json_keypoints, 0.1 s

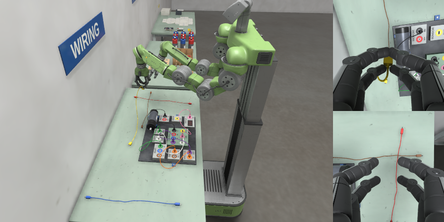R 569 -339 1068, 41 0 -91, 0 -100 0, 30, tips 18 -23 147, 18 23 146, -18 23 147, -18 -23 147. L 609 -98 1112, 1 -13 -99, -99 16 -3, 0, tips 18 5 141, 18 -4 142, -18 -11 147, -18 10 147. Base. Camera 338 1302 1925, 6 -80 -59, -100 -8 0
{"right": {"points": [519.5, -338.9, 1177.5, 568.7, -313.6, 1068.1, 568.6, -363.9, 1068.0], "thumb": [18.4, -23.2, 146.6], "index": [18.4, 23.2, 146.4], "middle": [-18.4, 23.1, 146.7], "ring": [-18.4, -22.8, 146.5]}, "left": {"points": [608.0, -82.5, 1231.2, 599.0, -96.7, 1111.9, 618.7, -99.9, 1112.5], "thumb": [18.4, 5.0, 141.1], "index": [18.4, -3.9, 141.6], "middle": [-18.4, -10.8, 147.0], "ring": [-18.4, 9.7, 146.8]}, "base": [0.0, 0.0, 0.000]}

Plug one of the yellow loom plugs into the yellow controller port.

{"right": {"points": [519.5, -338.8, 1177.2, 568.8, -313.7, 1067.8, 568.7, -363.8, 1067.7], "thumb": [18.4, -22.5, 146.5], "index": [18.4, 23.3, 146.4], "middle": [-18.4, 22.6, 146.6], "ring": [-18.4, -23.4, 146.5]}, "left": {"points": [596.4, -68.2, 1247.8, 593.2, -55.8, 1128.1, 612.2, -62.2, 1128.6], "thumb": [18.4, -12.0, 129.1], "index": [18.4, 22.1, 122.6], "middle": [-18.4, 29.2, 119.1], "ring": [-18.4, -29.3, 118.8]}, "base": [-0.1, 0.2, 0.000]}
